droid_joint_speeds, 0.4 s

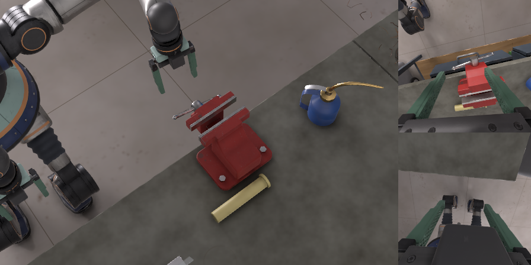R joints 115 9 -90 82 -66 97 -106, 411 9 1000, 0 0 -100, 0 -100 0, 80. L joints 15 95 8 106 99 -105 9, 345 467 975, 11 2 -99, 13 99 3, 80. Torso joints 237. Camera 1016 77 2232, -37 25 -90, 60 80 -3

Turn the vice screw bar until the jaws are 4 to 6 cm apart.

[0.00, 0.00, 0.00, 0.00, 0.00, 0.00, 0.00, 0.00, 1.27, 0.51, -1.57, 0.22, 0.24, 0.63, -0.47, 0.00, -0.002]
